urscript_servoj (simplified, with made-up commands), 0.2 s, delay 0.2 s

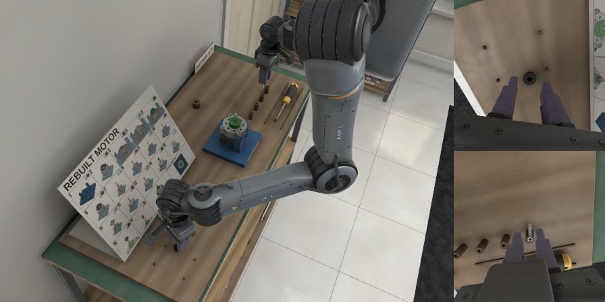R joints -21 -3 10 103 -3 -81 -5, 294 -293 74, 0 0 -100, -5 -100 0, 22. L joints -18 -6 36 97 -30 -78 -121, 252 408 58, 0 0 -100, 91 -41 0, 37. Torso joints 651. Base. Camera -37 849 1087, 23 -59 -78, -90 -44 6
right: servoj([-0.3680, -0.0575, 0.1731, 1.7937, -0.0528, -1.4212, -0.0798])
right: rq_move(194)
left: servoj([-0.3099, -0.0980, 0.6310, 1.6999, -0.5269, -1.3669, -2.1055])
left: rq_move(156)
set_torso([0.651])
set_base([0.000, 0.000, 0.0000])

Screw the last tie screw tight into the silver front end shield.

right: servoj([-0.3672, -0.0575, 0.1732, 1.7918, -0.0531, -1.4207, -0.0800])
right: rq_move(242)
set_base([0.000, 0.000, -0.0002])
